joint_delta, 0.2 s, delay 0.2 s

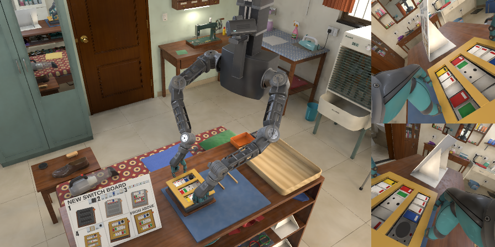R joints 79 9 -120 67 -131 46 -69, 632 -4 92, 0 24 -97, 95 -31 -7, 34, tips 14 13 124, 15 80 126, 6 44 75, -10 41 66. L joints 48 21 -47 50 47 -49 -1, 700 213 90, -8 1 -100, -95 31 8, 33, tips 15 -13 125, 15 -80 125, 6 -43 74, -10 -40 66. Torso joints 504. Base. Camera 1585 868 1380, -62 -53 -58, -66 75 0

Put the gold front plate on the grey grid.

R489494508490492498501499t510501500i501501500m500500500r500500500 L495496498500500506500499t506500500i502501500m500500500r500500500 B500500500
